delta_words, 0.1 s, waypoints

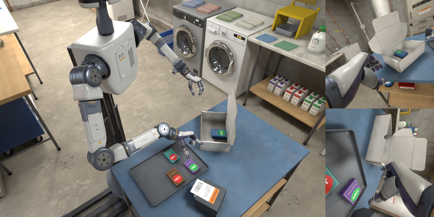R 123 966 708, 55 65 -52, 69 1 73, 71, tips 15 -12 123, 15 104 124, 7 44 74, -10 40 66, -21 39 59. L 177 922 1125, 14 88 -46, -83 36 43, 32, tips 15 -23 124, 21 -70 125, 4 -70 125, -13 -71 122, -28 -73 109. Base. Camera 1860, -3 68 73, 100 5 0

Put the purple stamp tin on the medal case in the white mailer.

R left 31 down 41 near 39 tipnear 1 cw 9 tipright 1 close 1t500500500i500502500m500500500r500500500l500501499 L right 0 open 1t500500500i500499500m500500500r500501500l500500500 B500500500
